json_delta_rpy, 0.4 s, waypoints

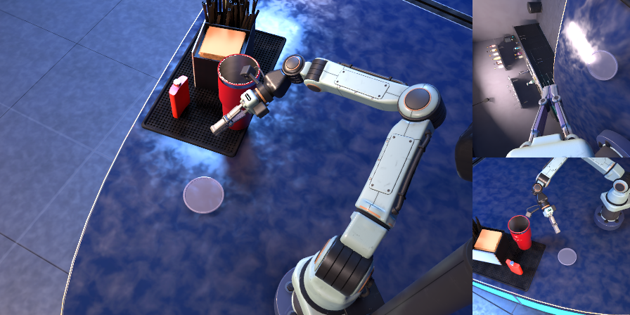R 106 -367 1267, 87 17 -46, -44 -12 -89, 0. Camera 245 156 2028, -17 -50 -85, -96 29 2

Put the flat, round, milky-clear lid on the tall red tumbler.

{"arm": {"position": {"x": -15.2, "y": 14.0, "z": -67.4}, "rotation": {"roll": -4.3, "pitch": 22.4, "yaw": 0.6}, "grip": 0.24}}
